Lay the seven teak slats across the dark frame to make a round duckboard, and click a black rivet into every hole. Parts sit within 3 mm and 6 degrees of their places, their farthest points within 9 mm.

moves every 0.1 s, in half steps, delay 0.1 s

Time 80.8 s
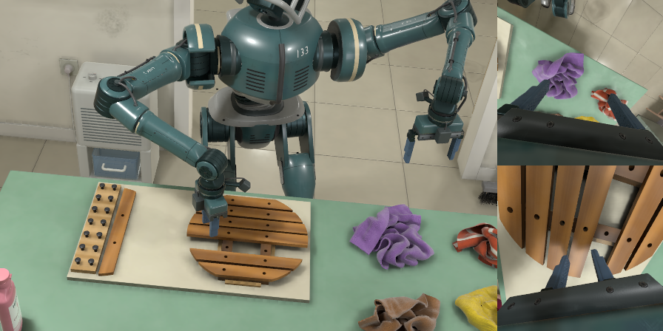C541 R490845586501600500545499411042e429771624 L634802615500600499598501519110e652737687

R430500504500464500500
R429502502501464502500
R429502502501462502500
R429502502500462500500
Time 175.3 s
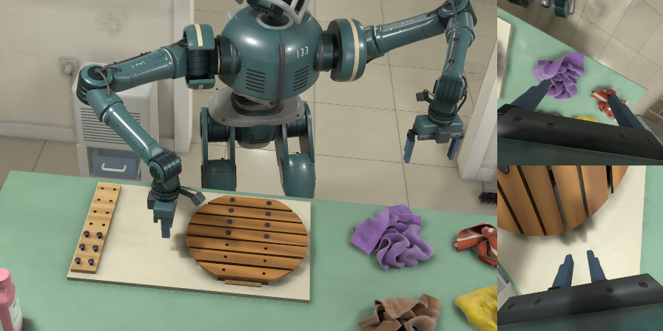C541 R462843579501600500493500400027e415772638 L634802615500600499598501519110e652737687

R392500501
R393500500
R396502501
R403502501
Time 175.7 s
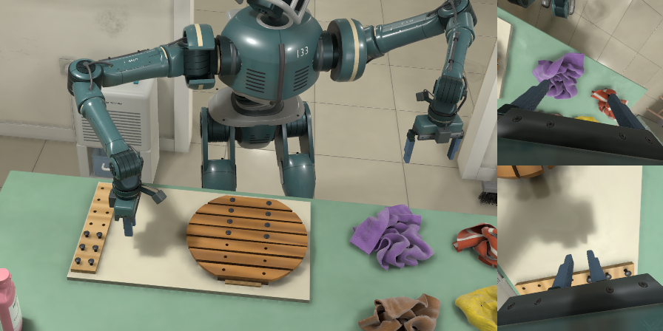C541 R438844579501600500493500400027e409775648 L634802615500600499598501519110e652737687

R426502500
R453500499
R478500499
hold
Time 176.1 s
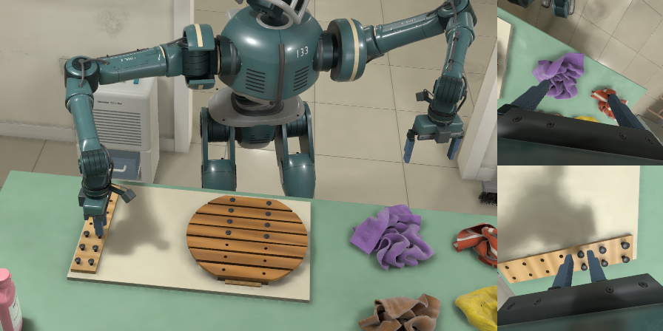C541 R424844580501600500493500400027e407776651 L634802615500600499598501519110e652737687

hold
hold
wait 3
R500510500
R501520502
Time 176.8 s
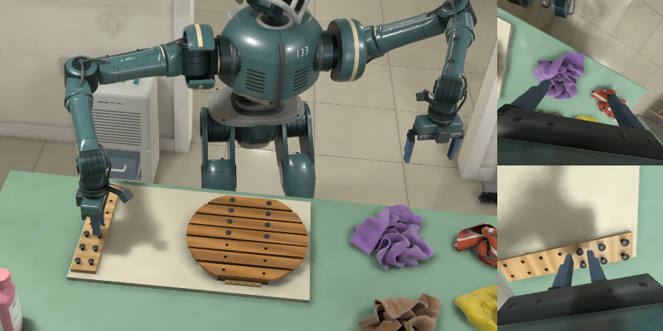C541 R424844579501600500493500400027e407777651 L634802615500600499598501519110e652737687

R501526502
R501524502
R500516500
R500508500
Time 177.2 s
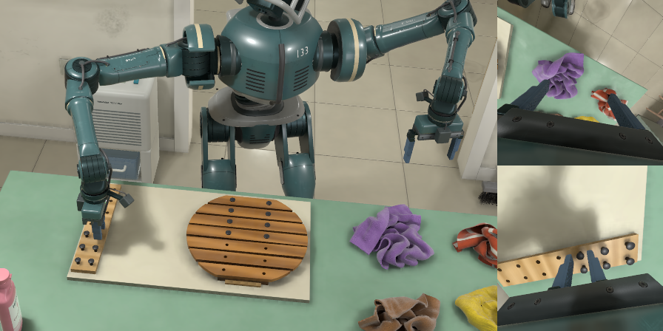C541 R424849580501600500493500400027e407777650 L634802615500600499598500519110e652737687

hold
hold
R500500500500500500480
hold
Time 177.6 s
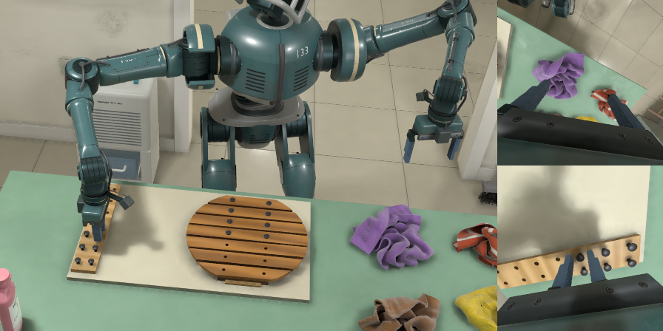C541 R424850580501600500493500400025e407777650 L634802615500600499598501519110e652737687

hold
hold
hold
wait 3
R500484500
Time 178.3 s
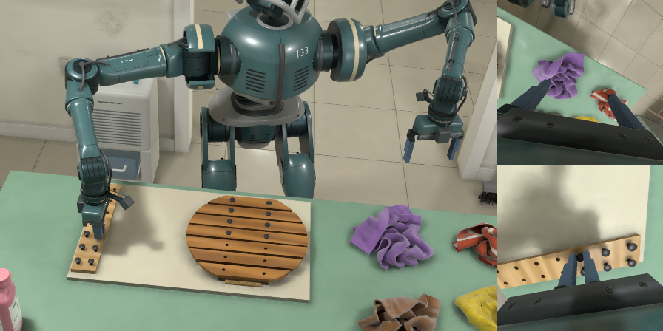C541 R424850580501600500493500400014e407777650 L634802615500600499598501519110e652737687

R502464499e500488504
R520444498e501480502
R543436498e503486494
R574458496e511488480
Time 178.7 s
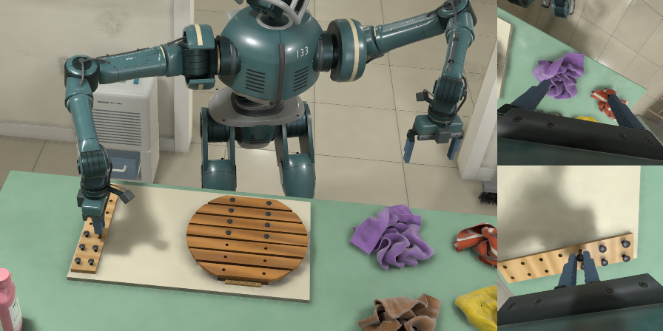C541 R427841579501600500493500400014e407775651 L634802615500600499598500519110e652737687

R598488494e522484462
R610502494
R610502494500500500500
R610504494
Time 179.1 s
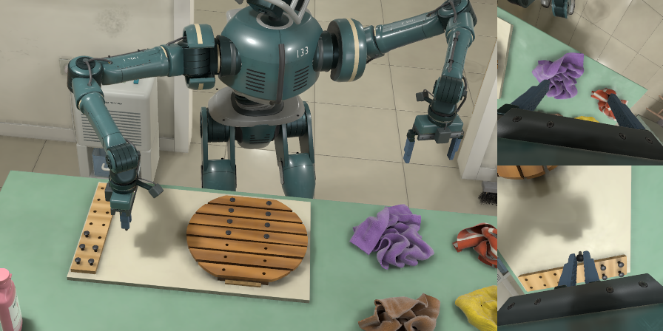C541 R448837578500600500493500400014e413772641 L634802615500600499598500519110e652737687

R612504493
R611504495
R610502494e555484444
R612502493
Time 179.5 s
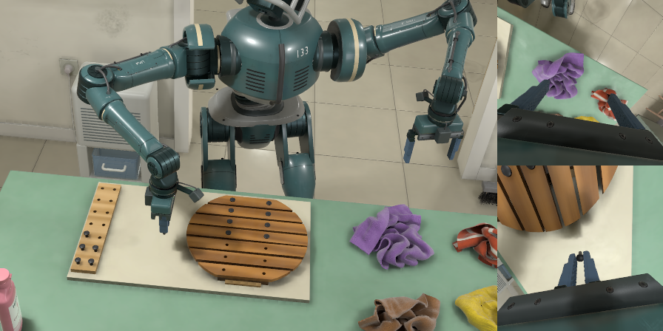C541 R472838577500600500493500400014e424769629 L634802615500600499598500519110e652737687

R610502494
R606504496
R601502494
R578502494
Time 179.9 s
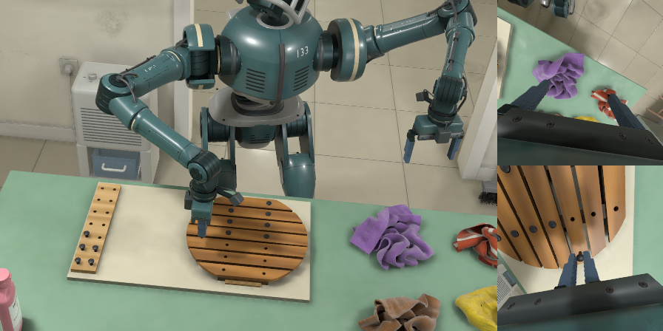C541 R495839575500600500493500400014e439768618 L634802615500600499598500519110e652737687

R549500497
R522500499
hold
hold
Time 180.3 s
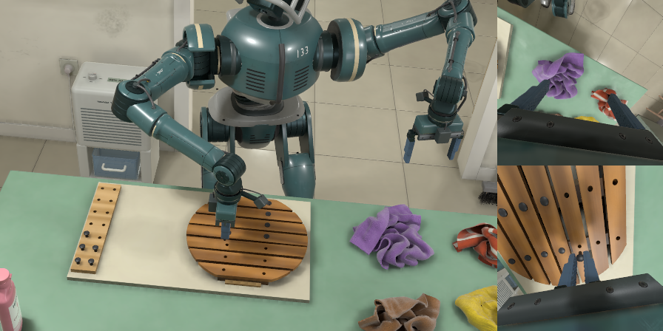C541 R505839575500600500493500400014e444768615 L634802615500600499598500519110e652737687

hold
hold
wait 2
R503508501e504494500
R507514500e508496498
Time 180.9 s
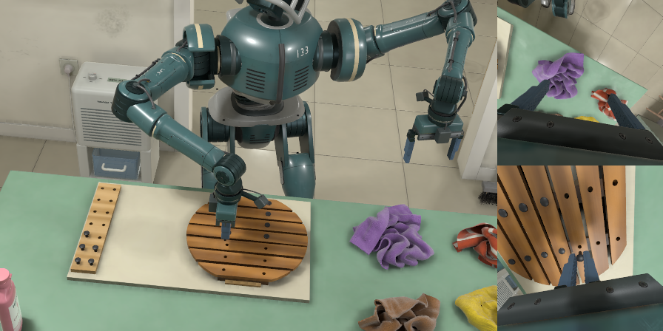C541 R505840575500600500493500400014e444768615 L634802615500600499598501519110e652737687

R506516499e507504496
R503516498
R502516499
R503518501
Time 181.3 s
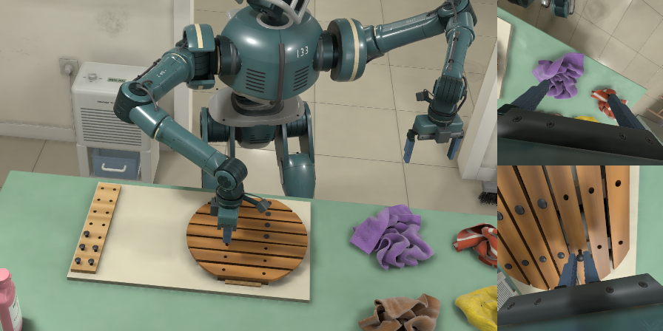C541 R506843574500600500493500400014e446769614 L634802615500600499598500519110e652737687

R501520502
R500520500
R499518498
R500514500
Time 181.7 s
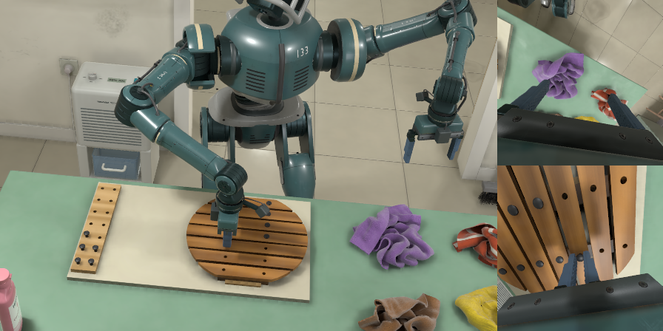C541 R506847574500600500493500400014e446771614 L634802615500600499598501519110e652737687

hold
hold
hold
R500500500500500500513
hold
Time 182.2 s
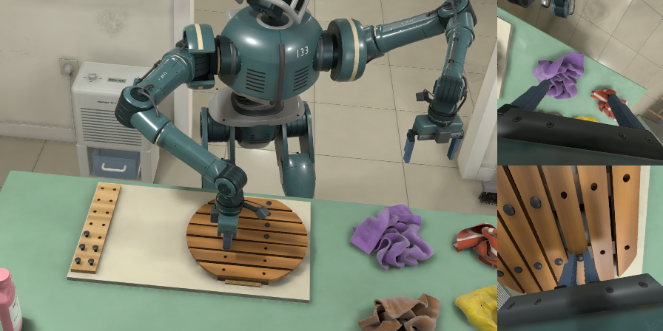C541 R506848575500600500493500400014e446771614 L634802615500600499598501519110e652737687

hold
hold
R499496498
R500490496
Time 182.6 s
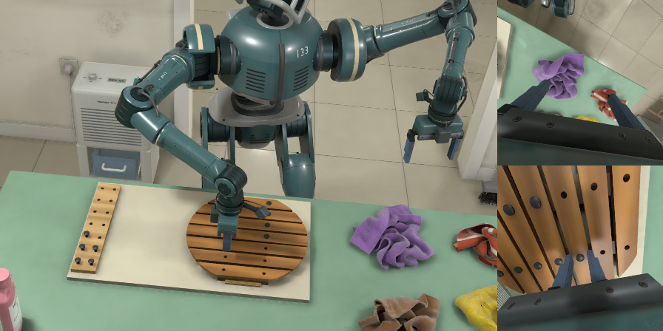C541 R506848575500600500493500400027e446771614 L634802615500600499598501519110e652737687

R498488489
R499492478
R498500476
R499508487
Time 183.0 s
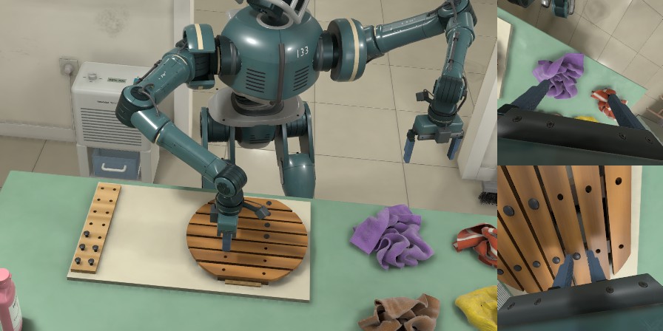C541 R506846571500600500493500400027e447771613 L634802615500600499598501519110e652737687

R500516496
R497526499
R496538500
R495546503
